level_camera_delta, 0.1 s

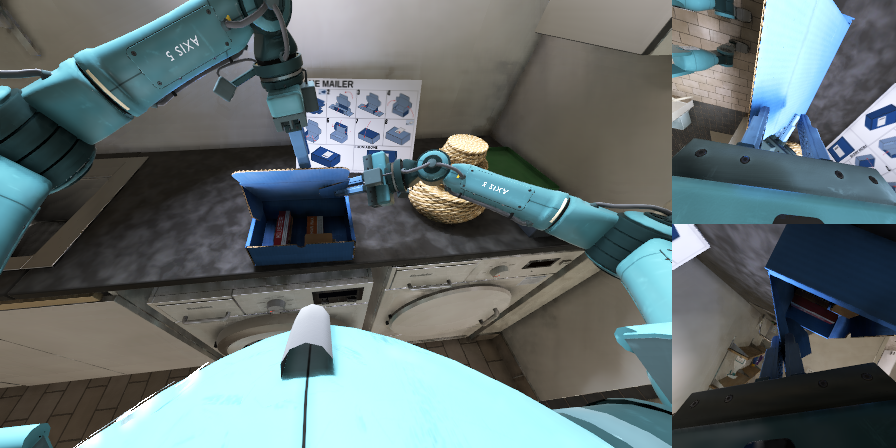R 9 337 426, -89 41 20, 11 61 -78, 6. L -61 221 384, 15 99 0, -13 2 99, 41. Base. Head -5 47. Camera 480, 0 73 68, 100 0 0

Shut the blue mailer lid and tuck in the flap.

R500501500500500500497 L498505494498504500503 B500500500
